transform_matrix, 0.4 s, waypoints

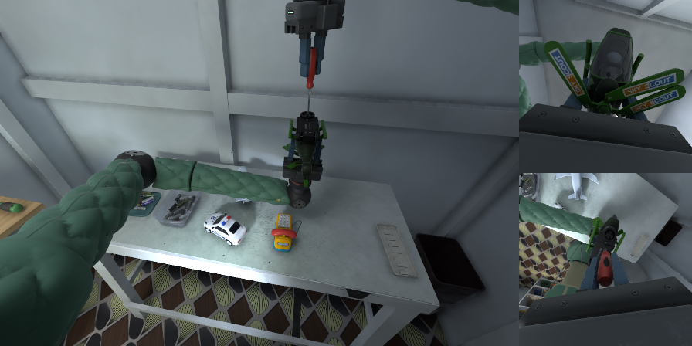R 674 -15 566, 0 -7 -100, 61 -79 5, 22. L 651 -29 398, 0 1 100, -1 100 -1, 57. Base. Head 9 39. Camera 150 14 688, 76 13 -64, 16 -99 0
right matrix: 0.792 0.611 -0.002 0.674 0.609 -0.790 -0.067 -0.015 -0.042 0.052 -0.998 0.566; gripper: 0.022
left matrix: 1.000 -0.009 -0.002 0.651 0.009 1.000 0.006 -0.029 0.002 -0.006 1.000 0.398; gripper: 0.057
base: 0.000 0.000 0.000
head: 0.164 0.681

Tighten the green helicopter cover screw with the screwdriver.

right matrix: 0.965 0.263 -0.005 0.675 0.262 -0.963 -0.070 -0.018 -0.024 0.066 -0.998 0.556; gripper: 0.000
left matrix: 1.000 -0.009 -0.002 0.651 0.009 1.000 0.007 -0.029 0.002 -0.007 1.000 0.399; gripper: 0.047
